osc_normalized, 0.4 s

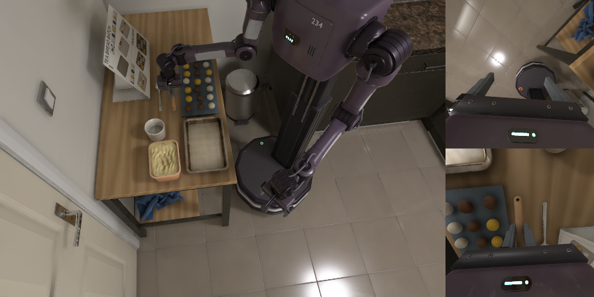R 360 -484 875, 1 0 -100, 81 -58 1, 16. L 424 240 925, 0 0 -100, 0 -100 0, 110. Base. Camera 824 370 2014, -34 -35 -87, -73 68 1

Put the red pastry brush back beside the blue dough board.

[-0.010, -0.011, -0.183, 0.003, 0.013, 0.005, 0.82, -0.005, 0.001, 0.002, 0.000, 0.000, 0.000, -1.00, 0.000, 0.000, 0.000]
